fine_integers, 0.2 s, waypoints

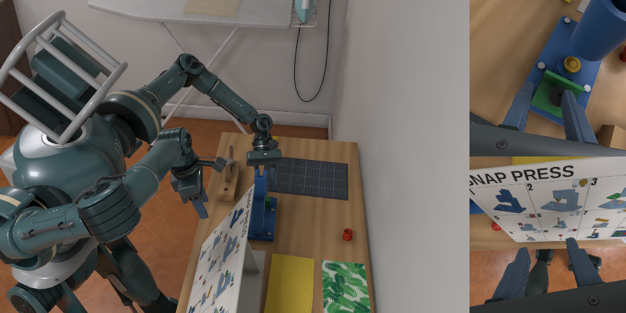R 324 91 306, 23 15 -96, 42 -91 -4, 45. L 360 477 67, 32 -58 -75, -87 -50 1, 35. Base. Camera 743 -737 1173, -30 73 -61, 92 38 1
32435,9084,30601,-29462,-6404,-3953,4460,36048,47721,6744,22904,-13196,8555,3465,0,0,0

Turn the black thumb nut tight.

32492,9147,30567,-29471,-6405,-3941,4460,37809,47261,6549,23010,-13260,8531,3408,-18,18,8
